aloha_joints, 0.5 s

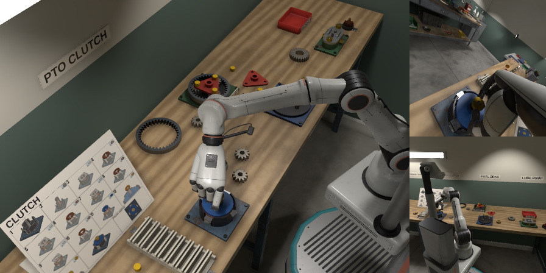R joints -54 34 71 15 87 -116, 314 602 83, -3 1 -100, -70 71 3, 16, tips 24 40 154, 25 91 156, 9 64 89, -14 61 79, -32 59 72. Torso joints 399. Base. Camera -320 1146 1275, 54 -42 -73, -62 -79 0
[-0.949, 0.585, 1.231, 0.255, 1.527, -2.030, 0.12, 0.024, 0.040, 0.154, 0.025, 0.091, 0.156, 0.009, 0.064, 0.089, -0.014, 0.061, 0.079, -0.032, 0.059, 0.072, 0.399, 0.000, 0.000, 0.000]

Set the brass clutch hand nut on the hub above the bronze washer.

[-0.991, 0.353, 1.580, 0.414, 0.940, -1.385, 0.01, 0.025, 0.053, 0.149, 0.026, 0.079, 0.150, 0.009, 0.064, 0.089, -0.015, 0.061, 0.080, -0.031, 0.059, 0.072, 0.399, 0.000, 0.000, 0.000]
